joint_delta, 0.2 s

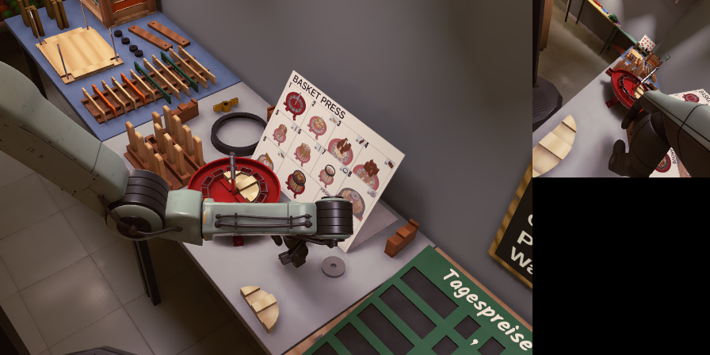R joints 13 30 59 34 -107 -118, 595 -14 92, 5 3 -100, -33 94 1, 13, tips 22 33 128, 23 79 131, 8 52 89, -13 48 79. Torso joints 827. Base. Camera 371 -740 1103, 17 68 -72, 97 -23 0

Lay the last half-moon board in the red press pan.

R549478494475473466501t500500500i500499500m500500500r500500500 B500500500
